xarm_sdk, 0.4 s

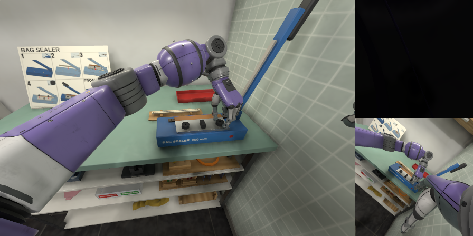R 338 -152 261, 0 -1 -100, 80 60 -1, 96, tips 15 -12 123, 21 106 124, 4 106 125, -13 107 122. L 562 12 84, 0 -1 -100, 62 79 -1, 14, tips 15 -26 124, 15 -67 126, 6 -43 74, -10 -40 66. Base. Head 22 37. Camera 214 32 338, 74 30 -61, 37 -93 0
right.set_servo_cartesian([338.4, -151.9, 261.1, -179.6, 0.2, 126.8])
right.set_gripper_position(850)
right.move_thumb(15.0, -12.0, 123.1)
right.move_index(21.1, 105.7, 124.2)
right.move_middle(4.0, 106.3, 125.3)
right.move_ring(-12.5, 106.7, 121.6)
left.set_servo_cartesian([562.0, 12.3, 84.0, -179.3, 0.3, 141.8])
left.set_gripper_position(121)
left.move_thumb(15.1, -26.3, 124.2)
left.move_index(15.4, -66.7, 125.6)
left.move_middle(5.8, -43.2, 74.1)
left.move_ring(-9.9, -40.2, 66.0)
base.move(0.0, 0.0, 0.0)
head.move(21.8, 37.3)

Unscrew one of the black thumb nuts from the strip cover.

right.set_servo_cartesian([338.1, -151.7, 261.0, -179.7, 0.1, 126.8])
right.move_thumb(14.9, -12.0, 123.1)
left.set_servo_cartesian([562.4, 12.1, 84.4, -180.0, 0.1, 158.4])
left.set_gripper_position(0)
left.move_thumb(16.0, -38.9, 121.4)
left.move_index(17.4, -53.8, 121.6)
left.move_middle(6.8, -43.2, 71.1)
left.move_ring(-9.9, -40.2, 63.0)
